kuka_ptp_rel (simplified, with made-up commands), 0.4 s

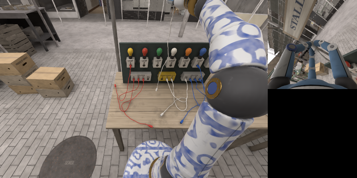R joints 34 11 26 71 76 21 100, 704 -45 744, 98 20 10, 10 0 -100, 11, tips 0 -11 144, 13 5 146, -15 6 146. Torso joints 568. Base. Head 0 46. Camera 21 151 774, 70 0 -72, 0 -100 0

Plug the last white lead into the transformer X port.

PTP_REL {A1 -2.71, A2 1.42, A3 -9.97, A4 -4.31, A5 -0.31, A6 23.94, A7 4.71}
GRIP(0.0)
